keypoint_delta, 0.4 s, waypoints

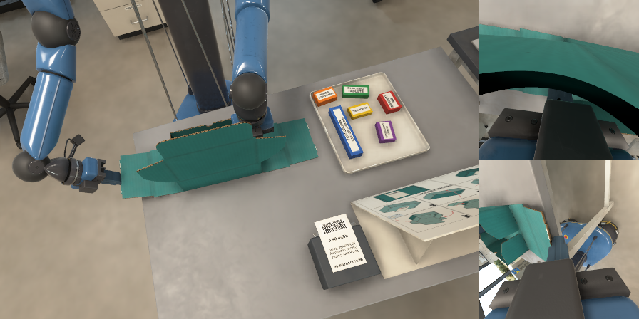R -404 784 320, 60 79 13, -77 61 -17, 0. L -32 750 402, 0 100 0, -98 0 -21, 2. Base. Camera 805, -9 90 42, 100 10 0

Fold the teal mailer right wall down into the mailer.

R510460502512491502489509496 L500503500504501501496501499 B500500500
